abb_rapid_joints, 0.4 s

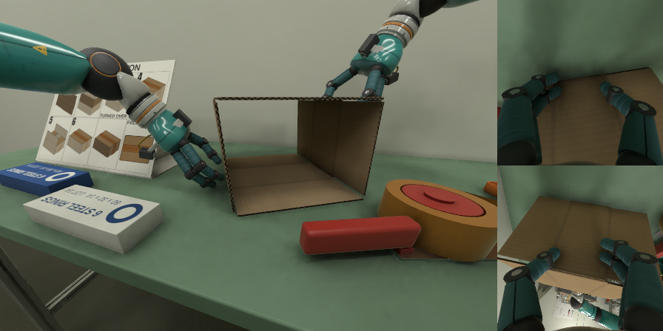R joints 95 79 -74 84 -55 70 8, 562 -262 151, 11 51 -85, -96 -17 -22, 60, tips 0 -39 145, 12 38 147, -12 37 147. L joints 85 53 -72 92 -78 44 42, 545 13 31, 12 -65 -75, 98 -3 18, 60, tips 0 39 145, 12 -39 147, -12 -37 147. Torso joints 447. Base. Head -8 22. Camera 196 -13 175, 92 -13 -37, -14 -99 0
T_ROB_R: MoveAbsJ [95.2,78.9,-73.7,83.5,-55.1,69.9,8.2], vmax, fine, tool0;
T_ROB_R: g_MoveTo 59.9;
T_ROB_R: Set_thumb [0.0,-39.4,145.4];
T_ROB_R: Set_index [11.5,37.9,146.7];
T_ROB_R: Set_middle [-11.5,37.4,147.2];
T_ROB_L: MoveAbsJ [85.4,52.6,-72.2,91.8,-77.6,44.4,42.2], vmax, fine, tool0;
T_ROB_L: g_MoveTo 59.6;
T_ROB_L: Set_thumb [0.0,39.1,145.4];
T_ROB_L: Set_index [11.5,-38.8,146.6];
T_ROB_L: Set_middle [-11.5,-36.5,146.6];
Set_torso [446.5];
Set_base [0.0,0.0,0.0];
Set_head [-7.9,22.0];

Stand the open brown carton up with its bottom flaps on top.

T_ROB_R: MoveAbsJ [82.6,89.1,-67.8,89.0,-48.1,55.0,-11.4], vmax, fine, tool0;
T_ROB_R: g_MoveTo 59.3;
T_ROB_R: Set_thumb [0.0,-39.1,145.4];
T_ROB_R: Set_index [11.5,38.3,146.8];
T_ROB_R: Set_middle [-11.5,37.6,147.1];
T_ROB_L: MoveAbsJ [87.9,57.1,-76.6,104.5,-102.7,35.6,58.8], vmax, fine, tool0;
T_ROB_L: Set_thumb [0.0,38.8,145.4];
T_ROB_L: Set_index [11.5,-38.0,146.7];
T_ROB_L: Set_middle [-11.5,-37.5,146.6];
Set_base [0.1,0.1,0.0];
